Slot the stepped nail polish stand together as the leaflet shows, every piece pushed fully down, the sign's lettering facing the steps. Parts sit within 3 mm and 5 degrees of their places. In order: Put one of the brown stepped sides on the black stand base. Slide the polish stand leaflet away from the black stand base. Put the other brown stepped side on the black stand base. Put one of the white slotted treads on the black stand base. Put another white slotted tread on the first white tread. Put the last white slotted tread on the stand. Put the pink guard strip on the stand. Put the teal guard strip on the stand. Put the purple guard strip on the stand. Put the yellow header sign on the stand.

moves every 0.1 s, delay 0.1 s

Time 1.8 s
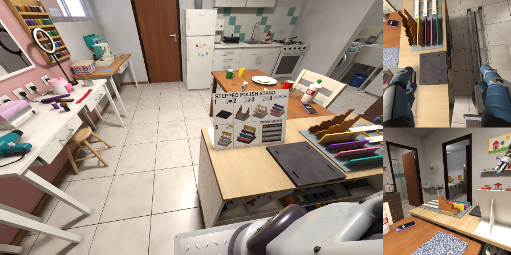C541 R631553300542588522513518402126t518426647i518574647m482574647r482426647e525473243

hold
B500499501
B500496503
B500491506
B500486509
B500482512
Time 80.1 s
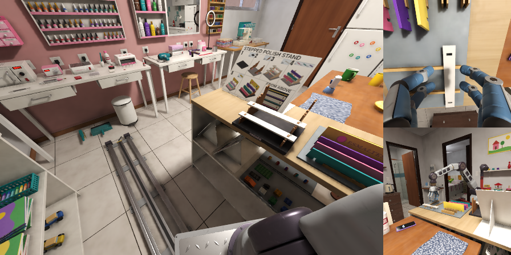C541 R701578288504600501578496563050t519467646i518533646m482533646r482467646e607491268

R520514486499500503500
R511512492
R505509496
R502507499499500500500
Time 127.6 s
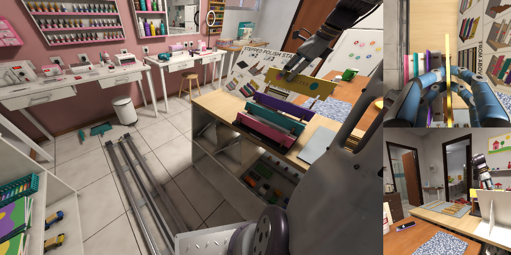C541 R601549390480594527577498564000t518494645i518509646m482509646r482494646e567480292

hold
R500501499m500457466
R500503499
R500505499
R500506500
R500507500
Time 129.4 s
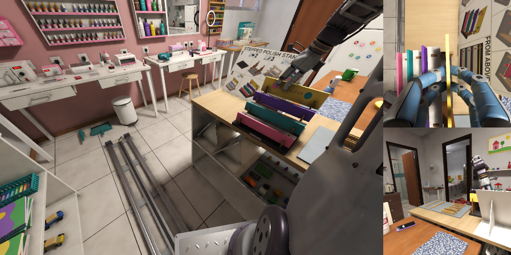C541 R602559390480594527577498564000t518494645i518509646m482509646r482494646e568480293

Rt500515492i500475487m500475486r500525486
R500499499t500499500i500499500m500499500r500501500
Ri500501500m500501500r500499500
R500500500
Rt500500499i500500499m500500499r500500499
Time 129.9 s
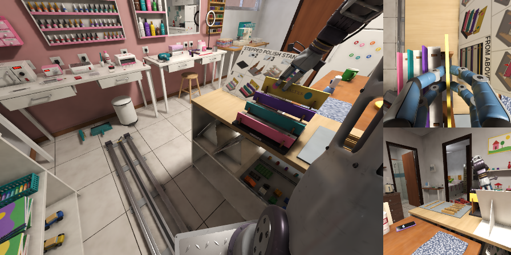C541 R602559390480594527577498564003t518492646i518511646m482512646r482492647e568480293

Ri500500499
Rt500496500i500504500m500504500r500496500
Rt500492500i500507500m500507500r500490499
R500496500t500495501i500504501m500504501r500492500
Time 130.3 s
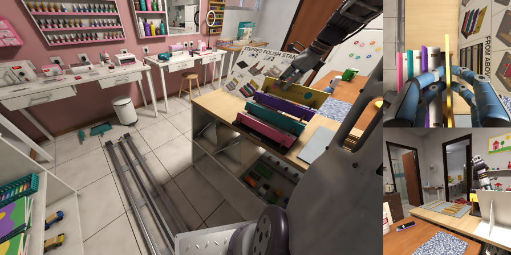C541 R602559390480594527577498564008t518490645i518513646m482514646r482490647e568480293

R500489500t500494501i500505500m500505500r500493500
R500479500t500493501i500506500m500506500r500493500
R499469500t500490500i500509500m500509500r500491500
R497463496500500498500t500489500i500511500m500511500r500489500
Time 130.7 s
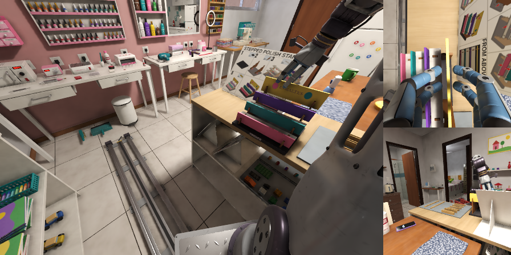C541 R602553390480594528577498564023t518481646i518520646m482520646r482481646e567480292

R493462489500500495500t500489500i500512500m500512500r500489500
R488465481501501493500i500508500m500508500r500492500
R484472474501501492500i500504500m500503500
R481479468500501491500
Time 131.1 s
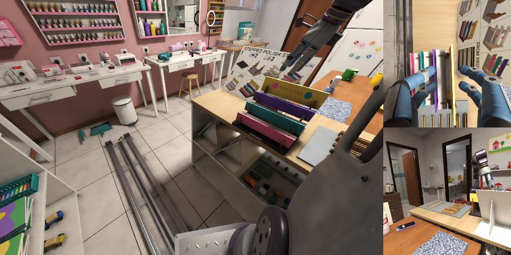C541 R598538384487595529577491563047t518469646i518532646m482532646r482469646e562477285

R479484465500501491500
R478487464500501491500
R478489464500501491500
R478491465500501492500
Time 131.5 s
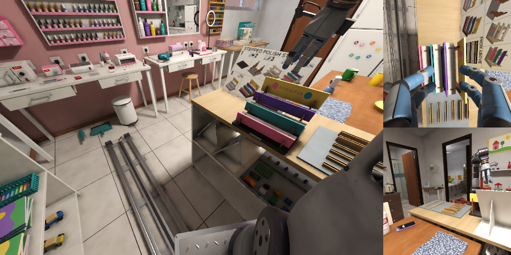C541 R590532370500596529576481562048t518468646i518532646m482532646r482468646e552471268

R480492467500501493500
R484493472500501495500
R488495480499501497500
R493498488499500498500
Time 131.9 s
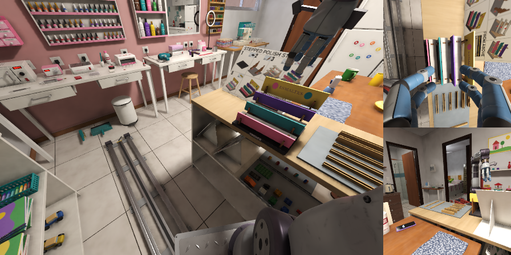C541 R583528357509595530575474561048t518468646i518532646m482532646r482468646e544470251

hold
R499499499500500500500
hold
hold
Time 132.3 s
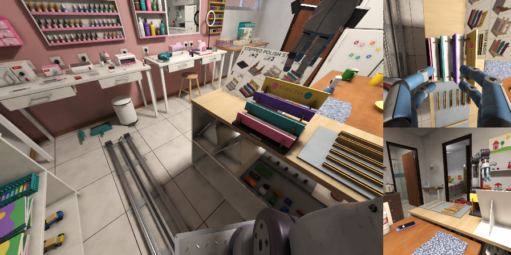C541 R581528355511595529574473561048t518468646i518532646m482532646r482468646e543471248

hold
hold
hold
hold
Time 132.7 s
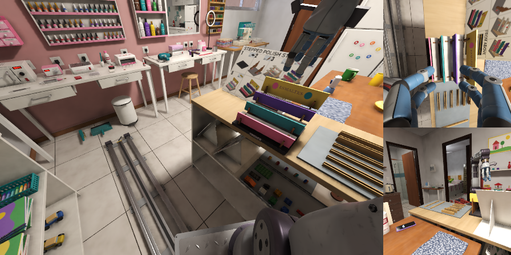C541 R581528355510595529574473561048t518468646i518532646m482532646r482468646e543471248

hold
hold
hold
hold
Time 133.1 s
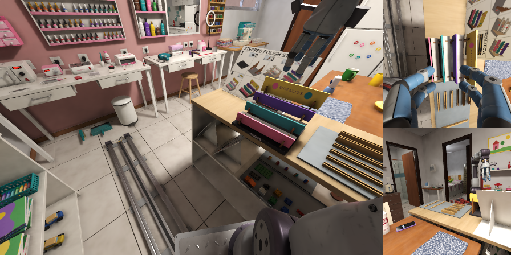C541 R581528355510595529574473561048t518468646i518532646m482532646r482468646e543471248

done
